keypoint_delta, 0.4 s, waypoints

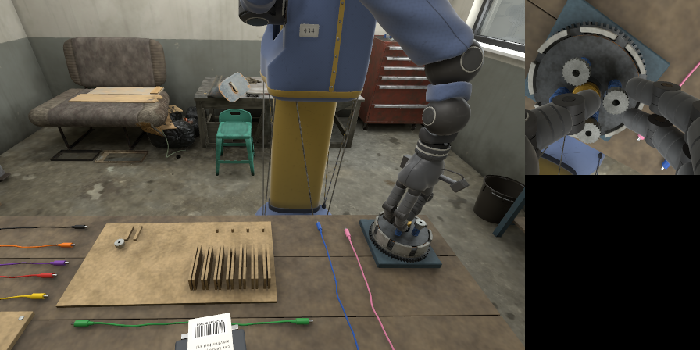R 356 461 491, 0 100 -2, -86 -1 -52, 21, tips 0 -23 177, 15 21 178, -15 21 178. Base. Camera 579, 1 57 82, 100 -1 0

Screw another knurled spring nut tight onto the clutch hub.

R501500500491501495505501506t500505500i500495500m500496501 B500500500
